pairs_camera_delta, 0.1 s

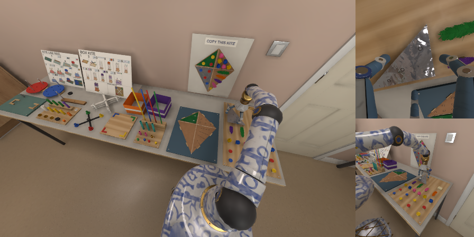R 449 -23 922, -1 60 80, -86 40 -31, 114, tips 0 -65 147, 56 32 146, -56 32 146. Base. Camera 1519, 0 -60 -80

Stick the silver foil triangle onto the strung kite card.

position x=+0 y=+2 z=+3 rotation rx=+0.0 ry=-0.3 rz=-0.1 grip=+1 thumb thumb_x=+0 thumb_y=+0 thumb_z=+0 index index_x=+0 index_y=+0 index_z=+0 middle middle_x=+0 middle_y=+0 middle_z=+0 | base forward=+0 left=+0 turn_left=+0.0
